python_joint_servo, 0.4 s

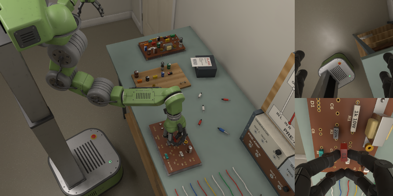R joints 47 -23 76 52 28 -117 -1, 339 -548 92, -4 -25 -97, 99 -16 0, 6, tips 19 -11 146, 18 12 146, -18 7 146, -18 -4 146. L joints 35 -12 94 27 125 142 -126, 441 447 191, 0 0 -100, 80 -60 0, 126, tips 18 74 147, 18 -74 147, -18 -74 147, -18 74 147. Torso joints 796. Base. Camera -103 -962 1124, 36 52 -77, 82 -58 -1
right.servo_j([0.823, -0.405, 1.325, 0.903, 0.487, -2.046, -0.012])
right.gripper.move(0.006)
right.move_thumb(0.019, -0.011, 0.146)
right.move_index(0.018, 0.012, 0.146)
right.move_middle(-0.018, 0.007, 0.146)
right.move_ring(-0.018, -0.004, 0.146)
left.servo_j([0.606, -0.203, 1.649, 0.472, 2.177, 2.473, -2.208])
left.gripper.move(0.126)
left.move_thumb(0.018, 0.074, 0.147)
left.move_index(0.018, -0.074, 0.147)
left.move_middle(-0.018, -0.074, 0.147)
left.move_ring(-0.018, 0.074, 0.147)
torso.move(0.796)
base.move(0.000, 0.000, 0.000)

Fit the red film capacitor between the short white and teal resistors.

right.servo_j([0.907, -0.338, 1.243, 0.854, 0.427, -1.962, -0.018])
right.gripper.move(0.000)
right.move_thumb(0.019, -0.003, 0.143)
right.move_index(0.018, -0.001, 0.141)
right.move_middle(-0.018, -0.005, 0.141)
right.move_ring(-0.018, 0.007, 0.140)
left.servo_j([0.606, -0.202, 1.648, 0.472, 2.177, 2.472, -2.207])
